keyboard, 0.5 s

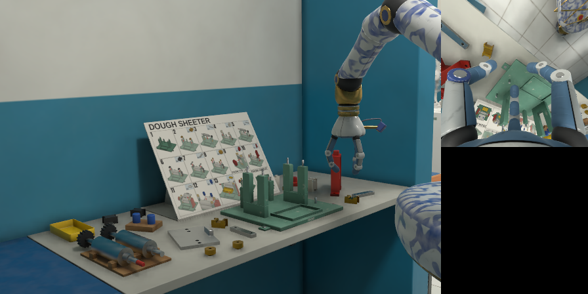R 358 283 1403, 1 100 -1, -66 0 -75, 56, tips 0 -42 147, 28 16 147, -28 16 147. Base. Camera 407, 0 15 99, 100 3 0

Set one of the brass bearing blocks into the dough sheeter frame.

> d18 f66 w53 q7 x19 thumb 0 8 0 index -4 -2 0 middle 4 -2 0
